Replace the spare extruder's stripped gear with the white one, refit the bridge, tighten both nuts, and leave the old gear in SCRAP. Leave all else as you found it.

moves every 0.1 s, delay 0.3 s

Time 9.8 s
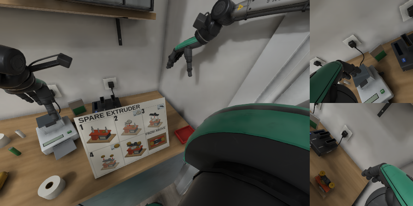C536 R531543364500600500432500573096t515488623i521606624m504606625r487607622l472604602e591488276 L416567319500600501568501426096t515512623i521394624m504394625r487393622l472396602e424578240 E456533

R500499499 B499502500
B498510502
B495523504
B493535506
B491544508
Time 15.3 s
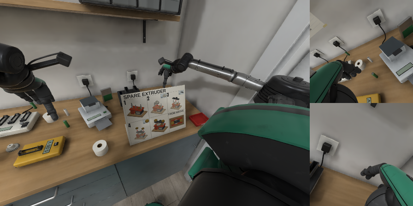C537 R522577402482597515483481597096t515488623i524605624m506606625r490540566l478539560e597539312 L417566319500600501568501426096t515512623i521394624m504394625r487393622l472396602e424577240 E456533

R505507487491500496500e500501501
R503504492494500498500e500500501
R501502496497499499500e500500501
R500500499e500500501
Re500500501
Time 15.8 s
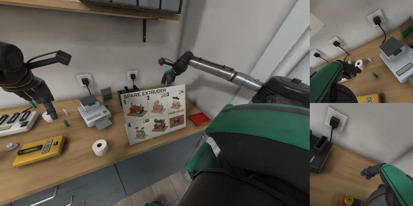C537 R525582394490599496483502599096t515488623i524605624m506606625r490540566l478539560e597540313 L417566319500600501568501426096t515512623i521394624m504394625r487393622l472396602e424577241 E456533

hold
R501499500500501500500t500501500i500496501m500498500
R504500502500503500500t500507501i500490501m500493500
R508501505500505500500t500512501i500486501m500488500
R513502509500508500500t500514501i500488500m500488500
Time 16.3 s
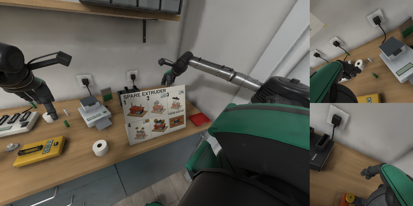C537 R525583393490599495482504598096t515488623i524605624m506606625r490540566l478539560e597540313 L417566319500600501568501426096t515512623i521394624m504394625r487393622l472396602e424577240 E456533

R516503511500510500500t500512500i500489500m500488500
R519503513500511500500t500512500i500489500m500488500
R521504514500513500500t500513500i500488500m500488500
R520507513500515500500t500513500i500489500m500488500
R517511511500516500500t500511500i500489500m500488500
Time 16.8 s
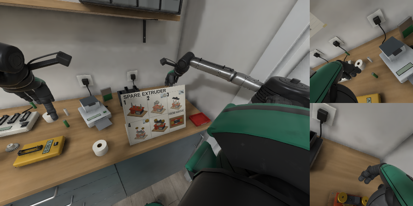C537 R532584398490599496497504600066t515506624i524585626m506588625r490540566l478539560e597540313 L417566319500600501568501426096t515512623i521394624m504394625r487393622l472396602e424577240 E456533

R513512509500514500500t500509500i500495500m500490500
R510511507500513500500t500502500i500496500m500495500
R506510504501510500500t500502500m500497500
R502509501501508500500t500505499i499495499m500496499r500501500
R500506500500505499500t499500500i500499500m500499500
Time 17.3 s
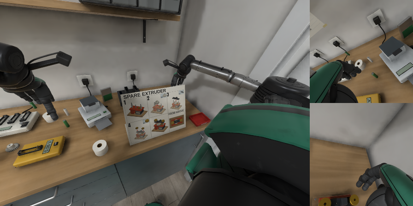C537 R540589403489599498520504598036t515521624i524572626m506573625r490540566l478539560e596540314 L417566319500600501568501426096t515512623i521394624m504394625r487393622l472396602e424577240 E456533

Rt500501500
R500500500500500500500i500502500
Ri500501500
hold
hold
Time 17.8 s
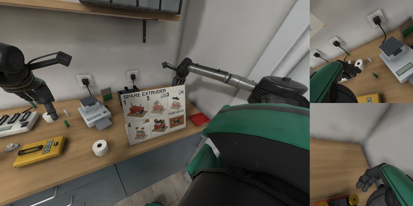C537 R541592404489599500530503595033t515522624i524570625m506570625r490540566l478539560e595540315 L417566319500600501568501426096t515512623i521394624m504394625r487393622l472396602e424577240 E456533

hold
R500500499
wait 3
R501508499
R502516499
R502519499
R502516500
R501514500
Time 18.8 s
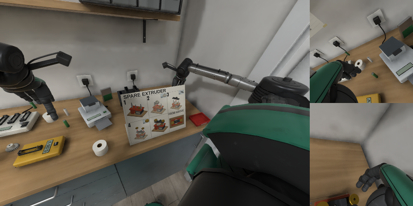C537 R541593404489599500529503596033t515523624i524571625m506571625r490540566l478539560e595540315 L417566319500600501568501426096t515512623i521394624m504394625r487393622l472396602e424577240 E456533

R500512500
R499508500
R500503500
hold
hold
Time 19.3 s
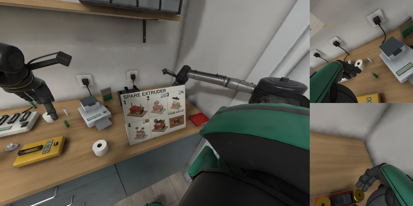C537 R542602403489599500529503596033t515523624i524571625m506571625r490540566l478539560e595541315 L417566319500600501568501426096t515512623i521394624m504394625r487393622l472396602e424577240 E456533

hold
Rt500503500i500497500m500497500
Rt500505500i500495500m500495500
Ri500495500
Rt500504500i500495500m500495500
Rt500504500i500495500m501500500
Rt500504500i500499500
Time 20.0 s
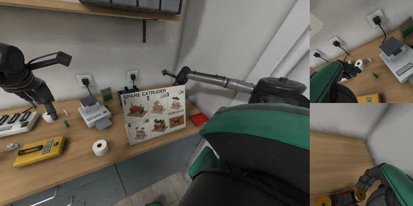C537 R542602403489599500529503596028t515525624i524568625m506568625r490540566l478539560e595541315 L417566319500600501568501426096t515512623i521394624m504394625r487393622l472396602e424577240 E456533

Rt500499500i500498500m500498500
Rt502519493i498489496m499488495r500500499l500500499
Rt504534484i497480492m499480491r500500497l501500497
Rt505538481i497478491m499479490
R500499499500498500500t505539479i497478491m499479490r500500497l501501497
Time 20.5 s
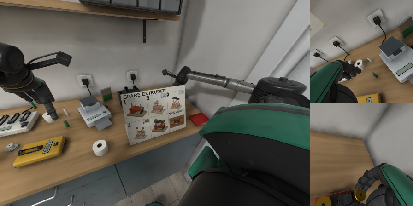C537 R542602404489599500529503596021t515529624i524565626m507567626r490540566l478539560e595541315 L417566319500600501568501426096t515512623i521394624m504394625r487393622l472396602e424577240 E456533

R500499499500486500500t505540479i496478491r500500497l501501497
R500499500500472500500t505538479
R500499500500463500500t504536481i495479492m498480491r500500497l500500498
R499499500500458500500t503534483i496480492m499482492r500501497l500500498
R499499500500457499500t502531486i497481493m500484493l500500498
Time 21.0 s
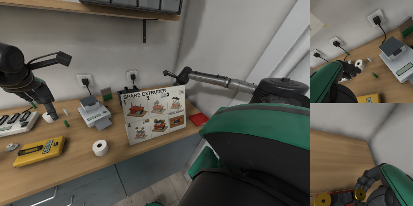C537 R542602403489599498517504598016t516533623i525563625m507564625r490540561l479540555e596541314 L417566319500600501568501426096t515512623i521394624m504394625r487393622l472396602e424577240 E456533

R499500501501457500500t501527488i497483494m502487494r500501497l500501498
R497499500501466500500t498524490i497484494m501489495
R496499499501482501500t495522491i497485495m501493497r500501498l500501499
Rt493521492i497483494m501495498l500501499
Rt493523491i497482494m502495498r499501499
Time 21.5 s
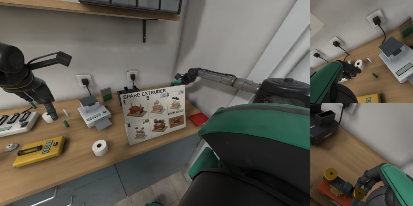C537 R543602404493599492449504586015t521532623i525565626m505560624r490541557l479540552e596540313 L417566319500600501568501426096t515512623i521394624m504394625r487393622l472396602e424577240 E456533

R496498498499499500500t493524490i497481493m502494497r499501499
Rt493526489i496480493m502493497
hold
Rt495527489i495480493
Rt497514495i498489497m501496498
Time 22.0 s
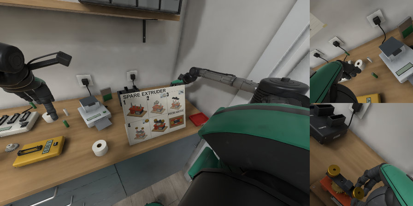C537 R543602404494599491442503581015t519533623i526566626m504560624r490542556l478542551e595541314 L417566319500600501568501426096t515512623i521394624m504394625r487393622l472396602e424577240 E456533

Rt501500500i501499500m500499500
R495497498t500499500i501500500m500501500
Rt500498500i500501500m500502500
R494498503498506500500t500499500i500502500m500503500
R493500511496518498500t500498500i500503500m500504500
R499501517496521498500t499495500i499505499m501510501r500499504l500499503
R514501520498513498500t498498499i499503499m502508501
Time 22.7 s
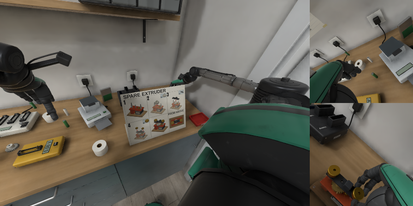C537 R543602404494599491442503581018t519530624i526567626m504560624r490543556l478542551e595541314 L417566319500600501568501426096t515512623i521394624m504394625r487393622l472396602e424577240 E456533

R523500507t497503499i498501500r500498507l501498506
R525499483t496506499i499500500
R512498469t499502500r500500504l500500503
R490497473r500500502l500500502
R472498484m501501501r500500502l500500502
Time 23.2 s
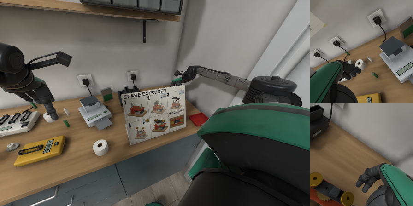C536 R547602410494599488461509591034t516521624i525571625m505570625r490541560l478540554e593541317 L417566319500600501568501426096t515512623i521394624m504394625r487393622l472396602e425577240 E456533

R462500490i501497500r500500502l501499502
R460501496498498501500i503491499r500500502
R471501506i501489499m501498500
R479501513i500491499
R491500517i500496499m504505501
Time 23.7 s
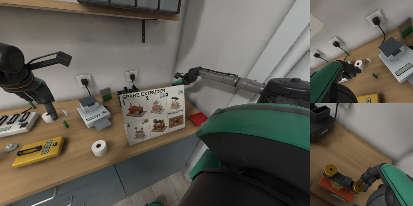C537 R543602400494599489462508592038t515523624i523579626m505573626r490541565l478539559e597539311 L416566319500600501568501426096t515512623i521394624m504394625r487393622l472396602e423577240 E456533

R506499519i500501500m504507502
R527500520i500504500m501501500
R533500507t495507500
R531499484t493514499e521497479
R513499470t498506500e524497475 Le499502501
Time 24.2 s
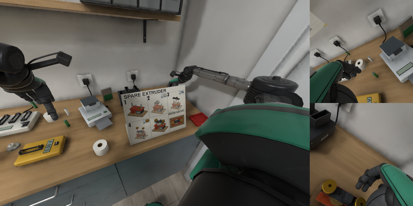C536 R541602408494599487461509592038t519516625i524567625m506571625r490541566l479539560e593541318 L417567319500600501568501426096t515512623i521394624m504394625r487393622l472396602e425577241 E456533

R489498474t500501500
R470496485
R462499490i501498500
R460500496
R471501506i501490500
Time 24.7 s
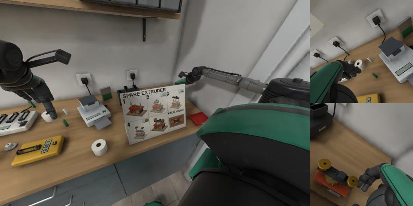C537 R549601401494599489461508592032t514524625i523572625m506571625r490541566l479539560e599539310 L417565319500600501568501426096t515512623i521394624m504394625r487393622l472396602e424577241 E456533

R479500513i500492500m503500501
R491499517i500497500
R506499519i500501500m504506502
R527501520m501502500
R533500507t496508499i500502500m500501500
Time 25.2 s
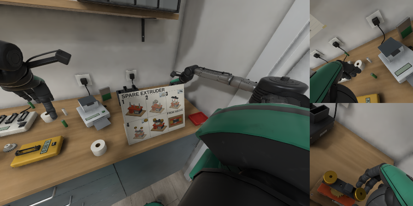C537 R538601405493599488462509592030t515523625i524568626m505568625r490541566l479539560e591541317 L417565319499600501568501426096t515512623i521394624m504394625r487393622l472396602e423577241 E456533

R531499484t494513498
R512499470t499505499
R489497474t500501500
R471497485t501499500
R462500490
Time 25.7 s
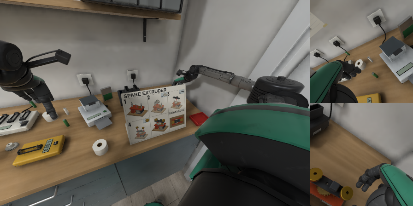C537 R550601404494599488461509592032t514524624i524570625m506571625r490541566l479539560e598539311 L417566319500600501568501426096t515512623i521394624m504394625r487393622l472396602e424577240 E456533

R459501496
R471501506t500499500i502490499m501498500
R479500513i500493499
R492499517i500497499m504504502
R509500520i500501500m504504501
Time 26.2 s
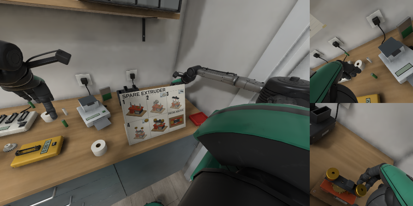C537 R542601400495599489463509593034t515523624i524575626m502571624r490541566l479539560e597539311 L417565319500600501568501426096t515512623i521394624m504394625r487393622l472396602e423577240 E456533

R528500520m501501500
R533500507t495507500
R531499484t493513499
R512499470t498506499e524494476
R489497474t500501500
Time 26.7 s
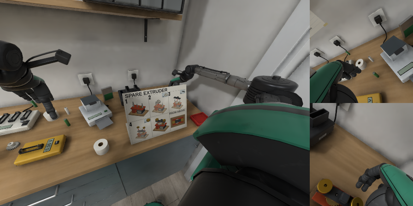C537 R544601409494599487461510591043t521512625i524570625m507571625r490541566l479539560e594541318 L417566319500600501568501426096t515512623i521394624m504394625r487393622l472396602e426577241 E456533

R470497485t501499500
R461500490i501499500
R458500496i503496500
R471501506i502489499
R479500513i501493499m504499501
